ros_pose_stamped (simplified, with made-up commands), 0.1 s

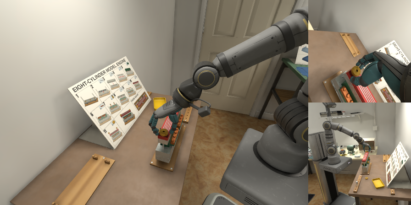R 372 230 169, -1 -1 -100, 78 63 -2, 33, tips 13 17 104, 20 62 105, 5 63 105. Base. Camera 151 532 521, 55 -63 -54, -76 -65 -1
pose: {position: {x: 0.3721, y: 0.2303, z: 0.1695}, orientation: {x: -0.433, y: -0.901, z: 0.009, w: 0.003}}
gripper: {position: 0.0333}
thumb: {thumb_x: 0.0131, thumb_y: 0.0167, thumb_z: 0.1042}
index: {index_x: 0.0201, index_y: 0.0625, index_z: 0.1053}
middle: {middle_x: 0.0054, middle_y: 0.0627, middle_z: 0.1053}
base: {forward: 0.0000, left: 0.0000, turn_left: 0.000}

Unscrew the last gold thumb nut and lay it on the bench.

pose: {position: {x: 0.3729, y: 0.2318, z: 0.1712}, orientation: {x: -0.586, y: -0.810, z: 0.004, w: 0.000}}
gripper: {position: 0.0337}
thumb: {thumb_x: 0.0129, thumb_y: 0.0165, thumb_z: 0.1041}
base: {forward: -0.0001, left: -0.0001, turn_left: 0.000}
